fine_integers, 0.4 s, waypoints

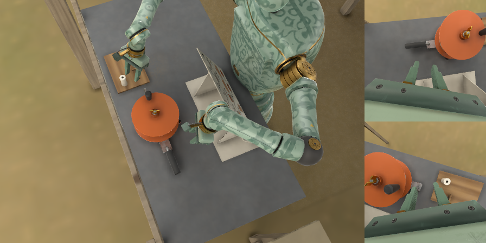R 635 -68 184, 30 18 -94, 51 -86 0, 41. L 508 283 222, 32 -12 -94, -34 -94 0, 32. Base. Camera 695 583 1276, -15 -33 -93, -93 37 2
63462,-6757,18376,-28962,-7858,-5200,4136,50771,28303,22204,29892,-5230,5248,3198,0,0,0

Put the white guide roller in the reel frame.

67361,-13720,8750,-28431,-9260,-5154,4136,50764,28319,22204,29899,-5229,5248,3198,8,-13,5
